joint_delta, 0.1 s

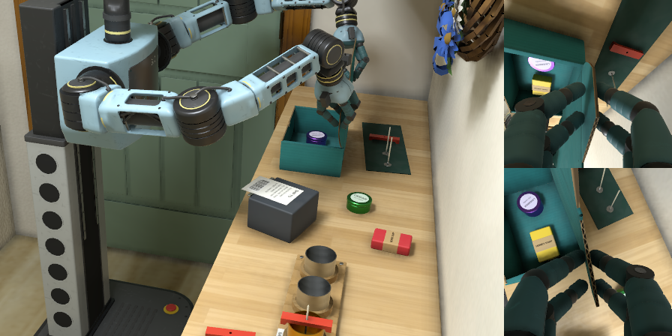R joints 95 16 -71 65 -87 81 -112, 602 10 178, 23 45 -86, 94 -34 7, 0, tips 18 -9 132, 19 7 132, -19 13 132, -19 -8 131. L joints 116 51 -108 61 -52 82 28, 599 313 178, 22 -45 -86, 94 34 6, 6, tips 19 12 132, 19 -10 131, -19 -11 131, -19 11 131. Torso joints 585. Base. Camera 673 -1438 785, -17 87 -47, 98 21 5

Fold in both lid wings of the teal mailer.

R500502498521506504681499t500508497i500493496m500490496r500505497 L518509482530509503677496t500499500i500504500m500499500r500496500 B500500500
